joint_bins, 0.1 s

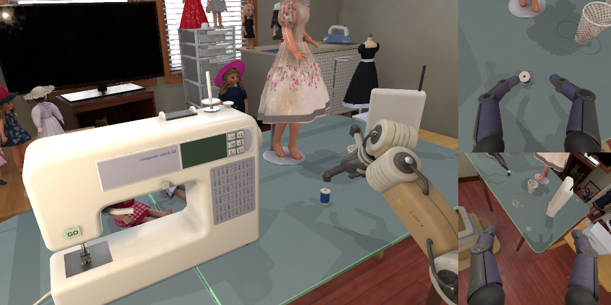R joints 76 119 -50 117 -54 49 149, 293 -441 1136, 58 57 -58, 80 -55 25, 126, tips 0 -74 146, 0 74 147. L joints 18 -8 -2 114 -35 -87 114, 505 163 896, 68 -16 -72, -23 -97 1, 51, tips 0 34 146, 0 -34 147. Torso joints 472. Camera -41 716 1299, 84 -36 -40, -41 -91 -4

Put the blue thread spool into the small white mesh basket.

128 128 128 128 128 128 128 255 128 128 128 128 128 128 125 126 133 132 128 127 124 103 128 128 128 128 128 128 128
